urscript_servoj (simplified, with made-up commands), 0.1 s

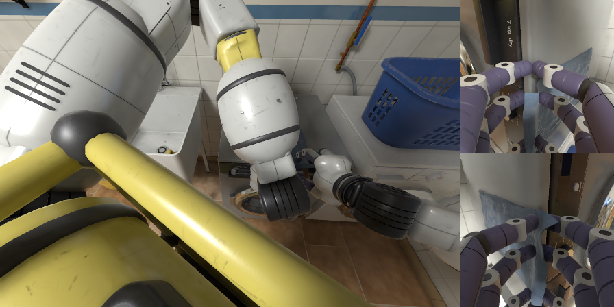R joints 86 36 -96 137 -148 71 79, 616 -18 866, 65 42 -64, -54 -34 -77, 1, tips 29 -8 232, 29 18 232, -29 12 235, -29 -14 235. L joints 119 3 -119 136 -108 98 159, 528 145 873, 67 36 -65, 57 31 76, 0, tips 29 2 233, 29 -19 234, -29 -31 234, -29 13 234. Torso joints 537. Camera 134 42 1396, 52 34 -78, 55 -84 0
right: servoj([1.4939, 0.6333, -1.6829, 2.3867, -2.5884, 1.2368, 1.3740])
right: rq_move(254)
right: set_thumb([0.029, -0.008, 0.232])
right: set_index([0.029, 0.018, 0.232])
right: set_middle([-0.029, 0.012, 0.235])
right: set_ring([-0.029, -0.014, 0.235])
left: servoj([2.0689, 0.0539, -2.0743, 2.3682, -1.8784, 1.7017, 2.7706])
left: rq_move(255)
left: set_thumb([0.029, 0.002, 0.233])
left: set_index([0.029, -0.019, 0.234])
left: set_middle([-0.029, -0.031, 0.234])
left: set_ring([-0.029, 0.013, 0.234])
set_torso([0.537])

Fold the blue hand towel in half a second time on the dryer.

right: servoj([1.4944, 0.6323, -1.6843, 2.3851, -2.5819, 1.2376, 1.3721])
right: rq_move(255)
right: set_thumb([0.029, 0.011, 0.222])
right: set_index([0.029, -0.009, 0.218])
right: set_middle([-0.029, -0.026, 0.215])
right: set_ring([-0.029, 0.026, 0.214])
left: servoj([2.0713, 0.0508, -2.0697, 2.3702, -1.8740, 1.7053, 2.7704])
left: set_thumb([0.029, 0.000, 0.232])
left: set_index([0.029, -0.013, 0.232])
left: set_middle([-0.029, -0.025, 0.232])
left: set_ring([-0.029, 0.007, 0.232])
